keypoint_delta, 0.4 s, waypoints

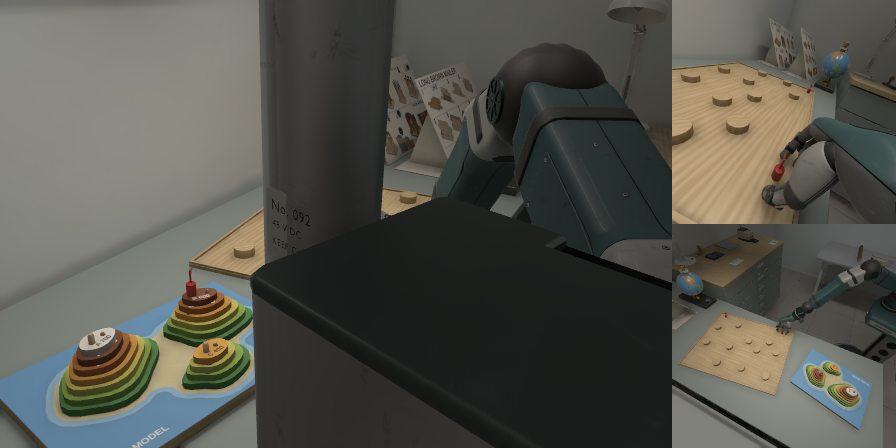R 134 516 928, -35 92 18, 41 -2 91, 28, tips 15 17 124, 15 76 126, 6 44 74. Base. Camera 541, 1 40 91, 100 -3 0

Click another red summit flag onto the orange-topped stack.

R500500500504500509496500491t500505500i500491500m500500499 B500500500
